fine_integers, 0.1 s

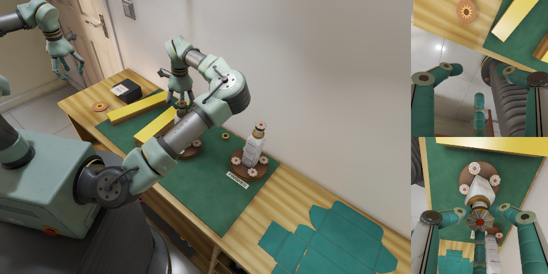R 486 -252 277, 1 0 -100, 66 -75 1, 30, tips 0 -22 145, 20 12 145, -20 13 145. L 527 244 319, 0 -1 -100, 40 -91 1, 60, tips 0 38 146, 33 -19 146, -33 -19 146. Base. Camera -202 -465 898, 65 10 -75, 20 -98 4
48578,-25223,27687,29326,11132,59,3032,0,-2196,14499,1999,1242,14480,-2036,1266,14475,52697,24450,31903,30677,6475,-13,5968,0,3783,14611,3276,-1884,14623,-3265,-1924,14608,0,0,0

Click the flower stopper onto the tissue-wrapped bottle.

48614,-25269,27714,29358,11146,3,1711,0,-1854,14350,1551,940,14282,-1587,964,14278,52715,24453,31888,30688,6481,-11,8987,0,5570,14611,4801,-2801,14623,-4795,-2735,14607,2,-12,-2
